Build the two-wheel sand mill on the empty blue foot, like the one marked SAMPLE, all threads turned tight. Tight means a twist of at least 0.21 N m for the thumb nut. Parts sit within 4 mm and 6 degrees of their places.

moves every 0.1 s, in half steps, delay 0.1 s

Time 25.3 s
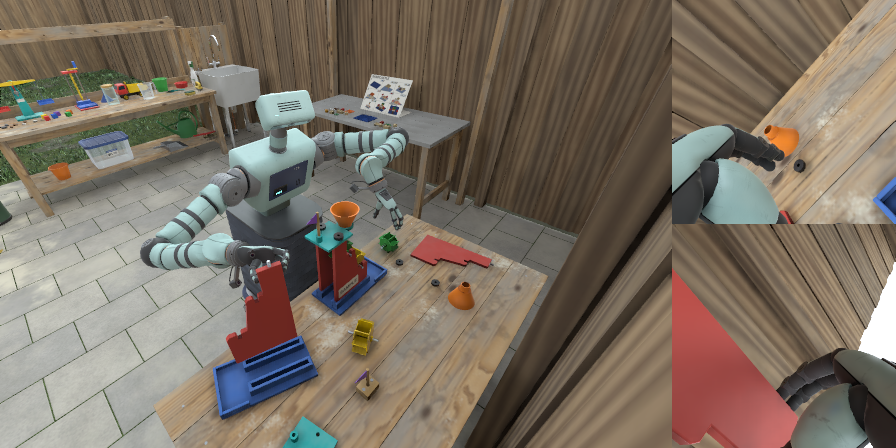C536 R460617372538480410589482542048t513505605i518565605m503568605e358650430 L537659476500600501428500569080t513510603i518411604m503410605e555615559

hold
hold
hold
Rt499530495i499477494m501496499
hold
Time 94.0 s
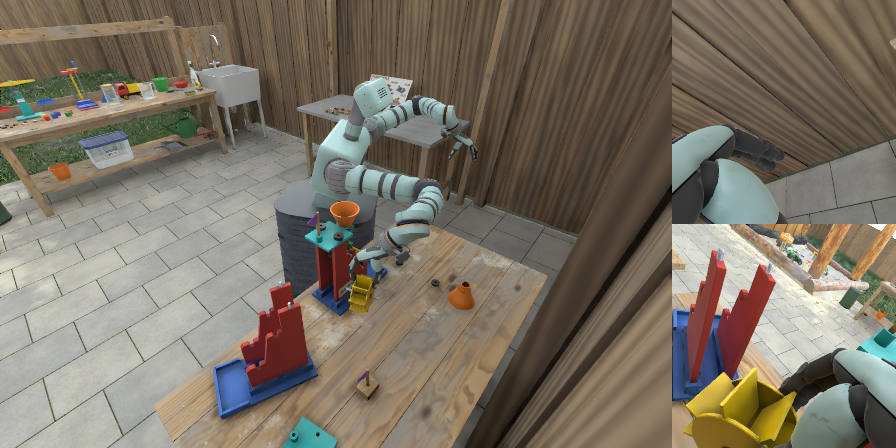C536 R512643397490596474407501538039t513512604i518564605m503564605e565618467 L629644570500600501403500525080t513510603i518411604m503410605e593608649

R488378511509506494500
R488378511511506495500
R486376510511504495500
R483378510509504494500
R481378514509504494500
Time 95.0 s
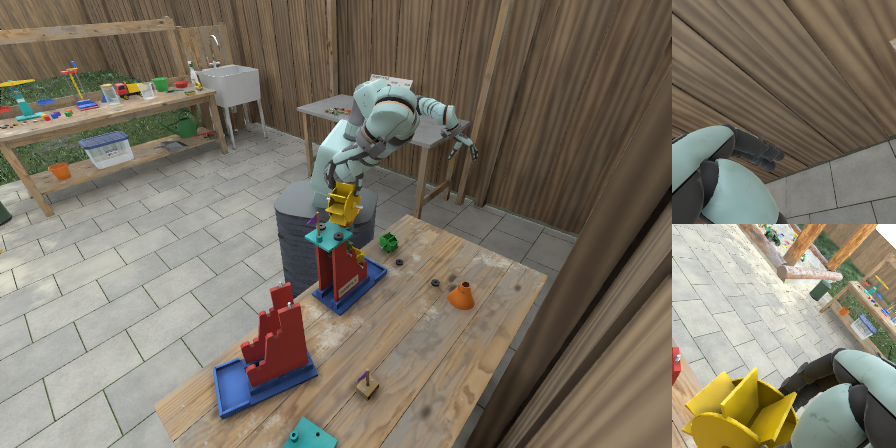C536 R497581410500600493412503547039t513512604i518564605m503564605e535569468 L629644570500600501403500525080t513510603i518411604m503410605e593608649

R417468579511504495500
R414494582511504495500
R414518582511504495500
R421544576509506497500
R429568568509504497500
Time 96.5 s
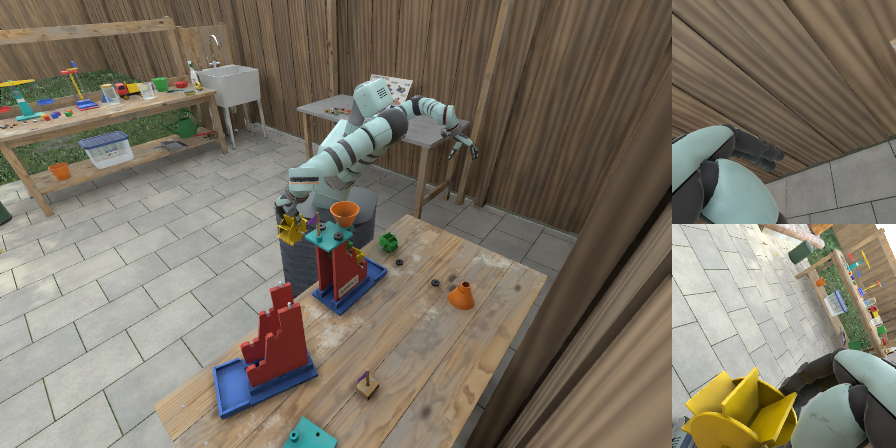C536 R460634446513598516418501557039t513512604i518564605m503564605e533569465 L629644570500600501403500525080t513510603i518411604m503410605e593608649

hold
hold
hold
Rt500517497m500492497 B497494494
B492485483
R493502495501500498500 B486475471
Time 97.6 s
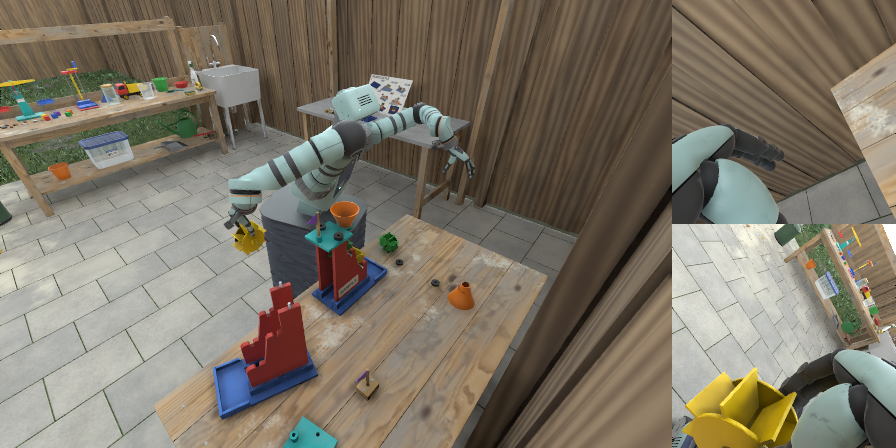C536 R417634434516598514430501572039t513512604i518564605m503563605e486569436 L607644523500600501410500543080t513510603i518411604m503410605e585608603

B468445437
L498496503 B469447439
B472451444
B476457451
B480465460
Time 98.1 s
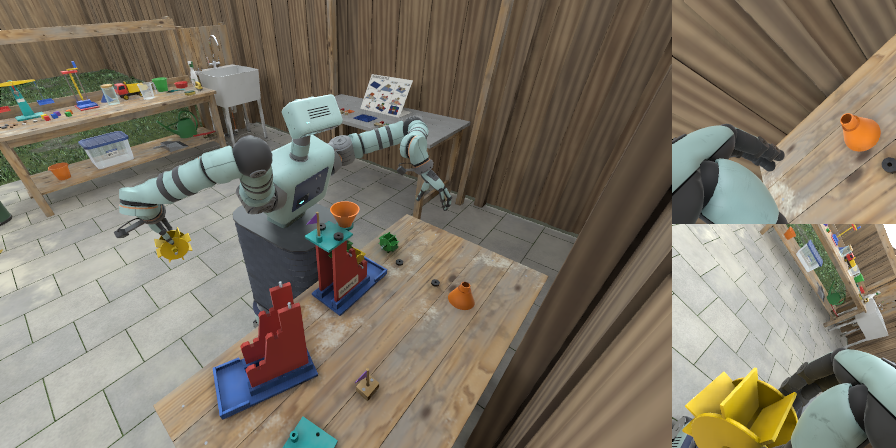C536 R363634430519598510448501586039t513512604i518564605m503563605e434569418 L569643474501600501422500562080t513510603i518411604m503410605e567608559

B485474470
B491484481
hold
hold
hold
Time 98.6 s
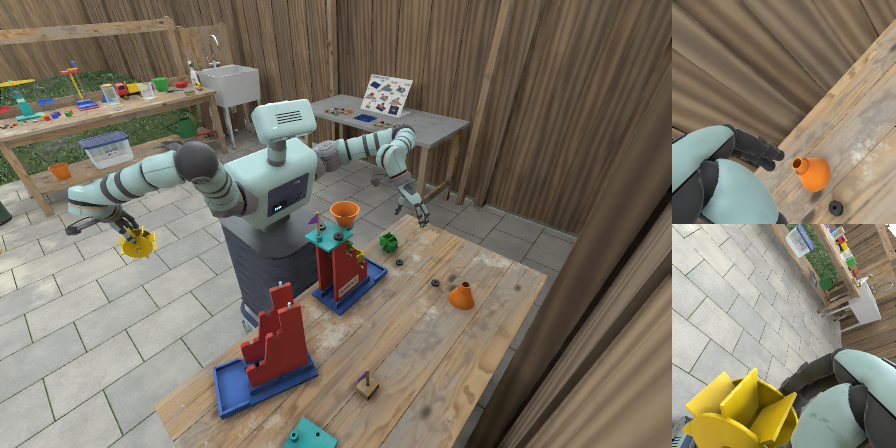C536 R346634433519598508455501589039t513512604i518564605m503563605e420569415 L554644460500600501427500568080t513510603i518411604m503410605e560609547

hold
hold
hold
hold
hold
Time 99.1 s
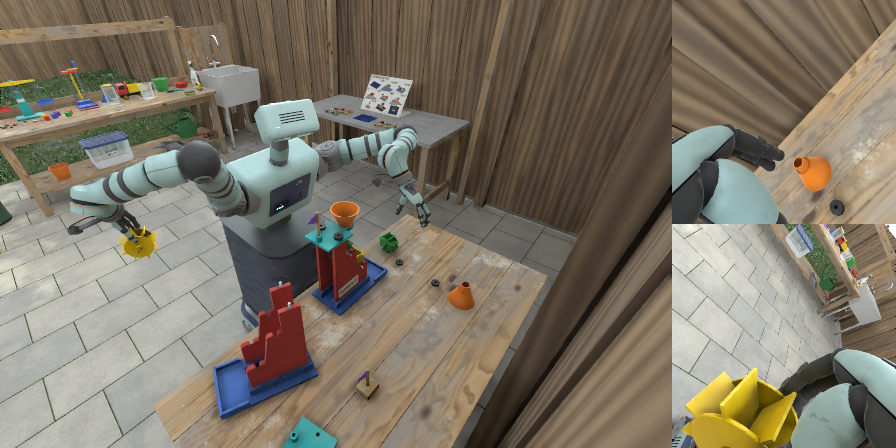C536 R346634433519598508455501589039t513512604i518564605m503563605e419569415 L554643460501600501427500568080t513510603i518411604m503410605e560608547

hold
hold
R497476483
R498458457
R501476425
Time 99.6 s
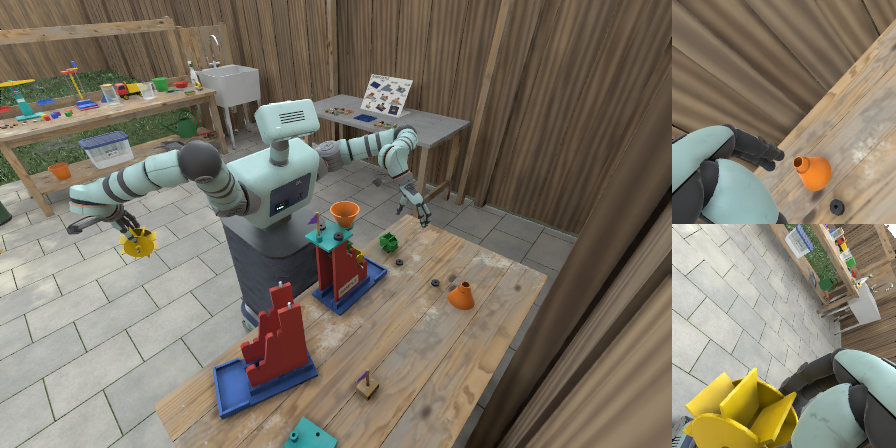C536 R346631430519598508455501589039t513512604i518564605m503563605e420569415 L554644460500600501427500568080t513510603i518411604m503410605e560608547

R507510398
R524538398
R546554413
R570556430
R588548439
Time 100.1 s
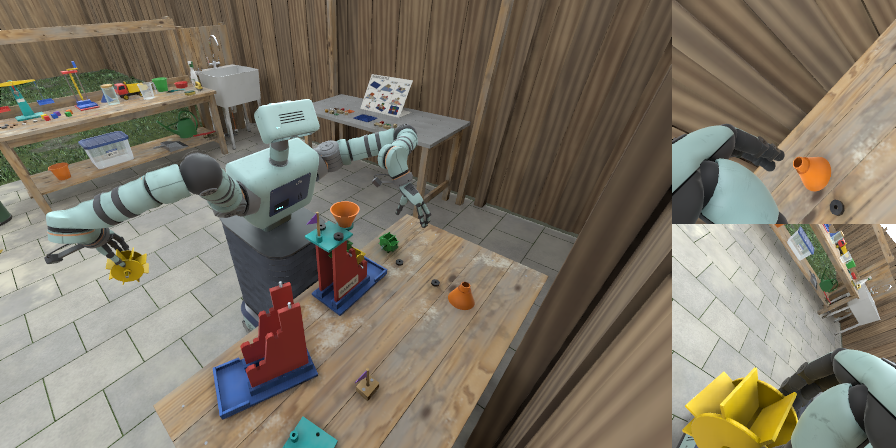C536 R354639404519598509455500589039t513512604i518564605m503563605e424577408 L554644460500600501427500568080t513510603i518411604m503410605e560608547

R599538444
R603530442
R604524441
R604522441
R603520442
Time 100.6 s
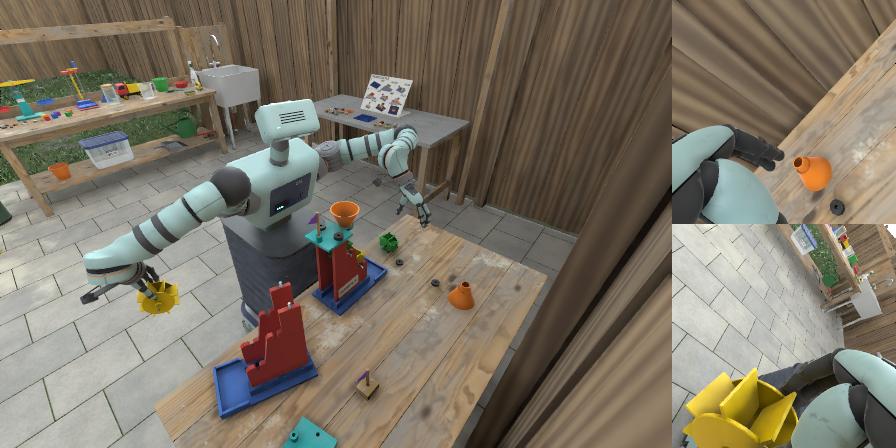C536 R381649387518598509455501589039t513512604i518563605m503563605e439584410 L554644460500600501427500568080t513510603i518411604m503410605e560608547

R605520443
R606522442
R606524445
R607528450
R609532458
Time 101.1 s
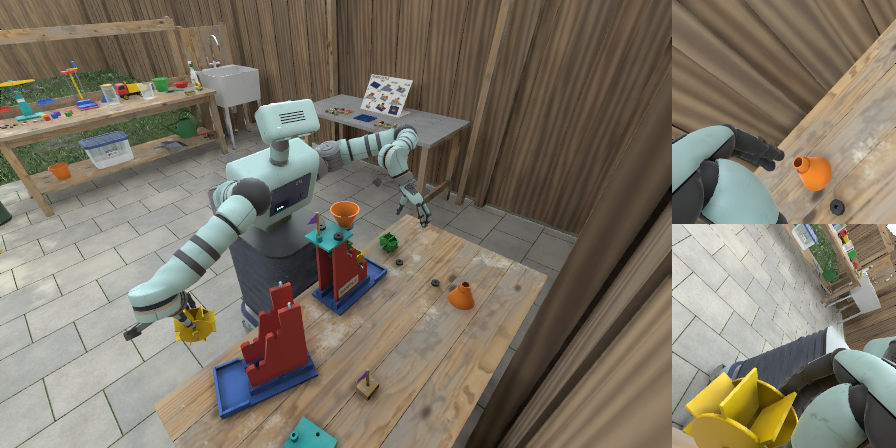C536 R410656371518598509455500589039t513512604i518563605m503563605e448592409 L554644460500600501427500568080t513510603i518411604m503410605e560608547

R610538471
R607544486
R587542504
R561534518
R531516514
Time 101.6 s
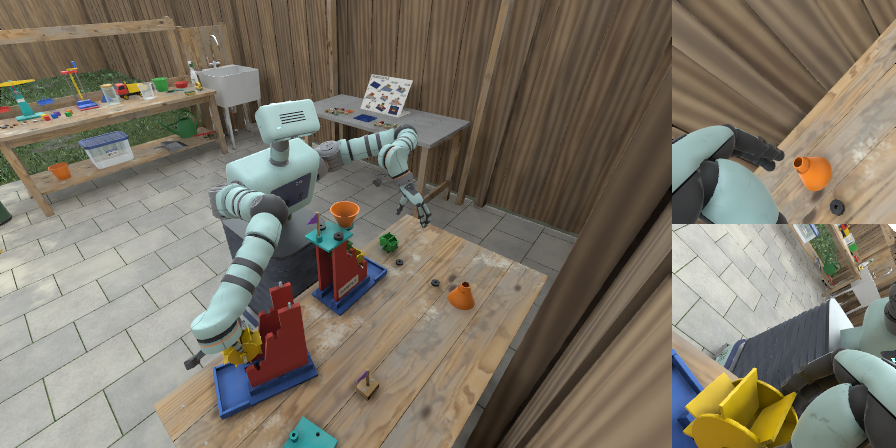C536 R437668366518598508455501589039t513512604i518563605m503563605e457603412 L554644460500600501427500568080t513510603i518411604m503410605e560608547

R507502507
R498498503
hold
hold
hold
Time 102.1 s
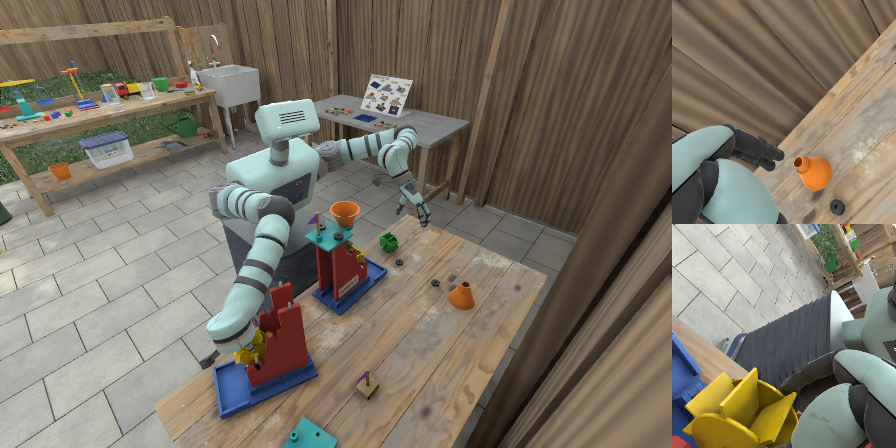C536 R440669368519598508455501589039t513512604i518563605m503563605e458603412 L554644460500600501427500568080t513510603i518411604m503410605e560608547

R496508502
R496520502
R498520503
R498514503498500499500
R498508503
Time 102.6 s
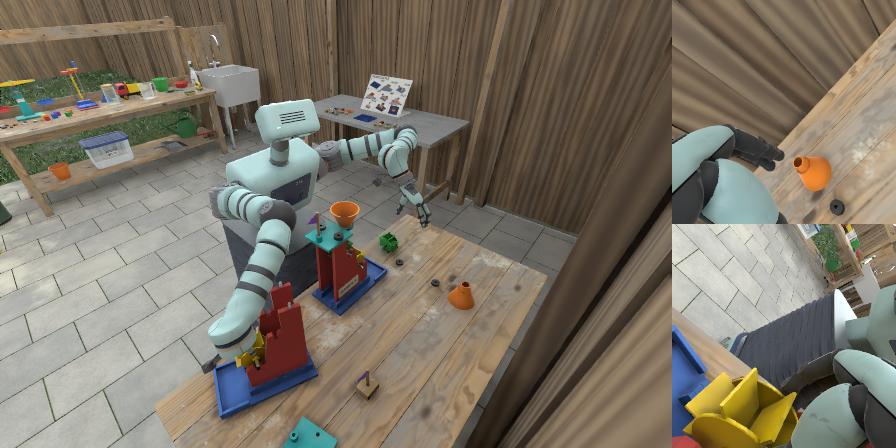C536 R439674368519598508455502589039t513512604i518563605m503563605e459607412 L554644460500600501427500568080t513510603i518411604m503410605e560608547

R498504503
R500502500
R501502498
R498502499
R496502502
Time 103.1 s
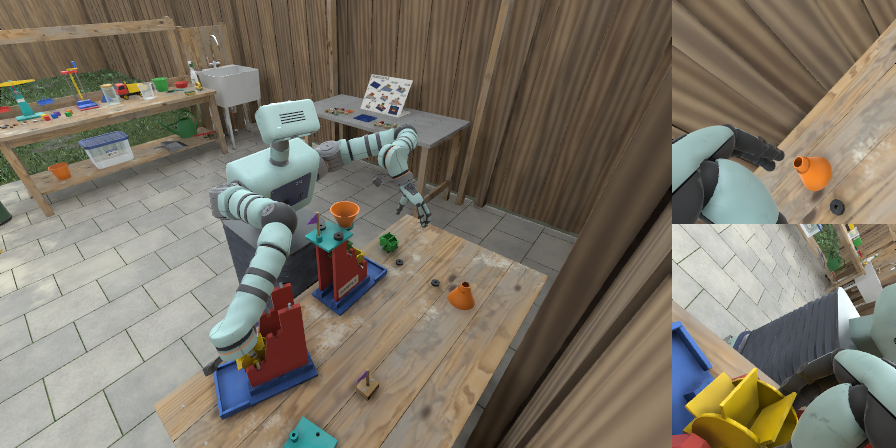C536 R440676367520598508455502589039t513512604i518563605m503563605e459608411 L554644460500600501427500568080t513510603i518411604m503410605e560608547

R498502503
R498502503
R499500502
hold
hold
